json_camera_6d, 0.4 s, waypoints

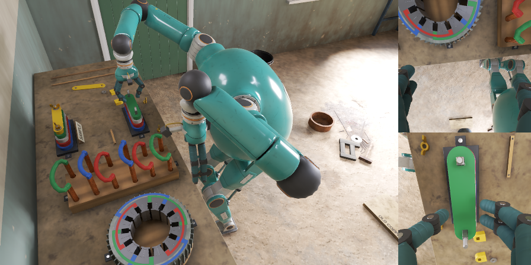R -292 -155 1155, -4 72 69, -92 25 -31, 41, tips 0 -30 145, 12 28 146, -12 28 146. L -17 67 753, -3 71 70, -25 -68 69, 126, tips 0 75 145, 12 -74 147, -12 -74 147. Base. Camera 846, 3 -71 -70
{"right": {"position": [-0.292, -0.155, 1.155], "rotation": [0.402, 0.648, -0.647, -0.915, 0.253, -0.314], "gripper": 0.041, "thumb": [0.000, -0.030, 0.145], "index": [0.012, 0.028, 0.146], "middle": [-0.012, 0.028, 0.146]}, "left": {"position": [-0.017, 0.067, 0.753], "rotation": [-0.969, 0.149, -0.197, -0.245, -0.684, 0.687], "gripper": 0.126, "thumb": [0.000, 0.075, 0.145], "index": [0.012, -0.074, 0.147], "middle": [-0.012, -0.074, 0.147]}, "base": [0.000, 0.000, 0.000]}

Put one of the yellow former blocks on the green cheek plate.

{"right": {"position": [-0.330, -0.217, 1.170], "rotation": [0.123, 0.698, -0.705, -0.992, 0.057, -0.117], "gripper": 0.042, "thumb": [0.000, -0.030, 0.145], "index": [0.012, 0.028, 0.146], "middle": [-0.012, 0.028, 0.146]}, "left": {"position": [-0.016, 0.067, 0.753], "rotation": [-0.969, 0.149, -0.197, -0.245, -0.684, 0.687], "gripper": 0.126, "thumb": [0.000, 0.075, 0.145], "index": [0.012, -0.074, 0.147], "middle": [-0.012, -0.074, 0.147]}, "base": [0.000, 0.000, 0.000]}
